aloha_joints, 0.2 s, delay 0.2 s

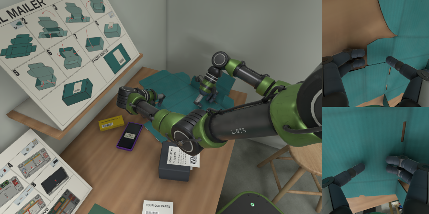R joints -9 18 79 38 -92 99, 568 -76 5, 1 -2 -100, 6 -100 2, 42, tips 0 -30 130, 12 29 131, -12 29 131. L joints 8 33 49 62 -87 75, 675 153 12, 13 -37 -92, 1 -93 37, 42, tips 0 31 130, 12 -29 131, -12 -28 130. Torso joints 578. Camera 62 541 740, 59 -41 -70, -58 -82 -1
[0.141, 0.580, 0.849, 1.088, -1.523, 1.304, 0.34, 0.000, 0.031, 0.130, 0.012, -0.029, 0.131, -0.012, -0.028, 0.130, -0.162, 0.315, 1.379, 0.669, -1.599, 1.722, 0.33, 0.000, -0.030, 0.130, 0.012, 0.029, 0.131, -0.012, 0.029, 0.131, 0.578]

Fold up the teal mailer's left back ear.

[0.120, 0.573, 0.857, 1.097, -1.504, 1.311, 0.34, 0.000, 0.030, 0.130, 0.012, -0.029, 0.130, -0.012, -0.029, 0.131, -0.173, 0.318, 1.351, 0.646, -1.579, 1.723, 0.43, 0.000, -0.043, 0.134, 0.012, 0.029, 0.131, -0.012, 0.029, 0.131, 0.577]
